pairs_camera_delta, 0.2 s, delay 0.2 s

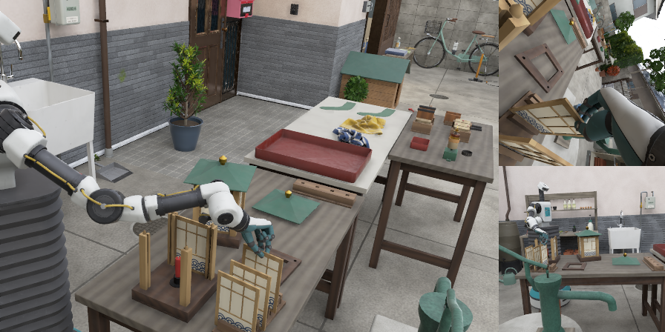R 39 257 1384, 35 91 22, 50 -38 77, 0, tips 15 38 123, 23 52 125, 4 53 125, -10 38 59, -21 40 54. Base. Camera 1758, 8 -91 -40

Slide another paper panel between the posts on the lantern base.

position x=-8 y=-73 z=-22 rotation rx=+0.5 ry=-6.0 rz=-2.6 thumb thumb_x=+3 thumb_y=+22 thumb_z=-10 index index_x=-2 index_y=-10 index_z=-5 middle middle_x=+0 middle_y=-12 middle_z=-7 ring ring_x=+0 ring_y=+0 ring_z=+0 little little_x=+1 little_y=+1 little_z=+1 | base forward=+0 left=+0 turn_left=+0.0
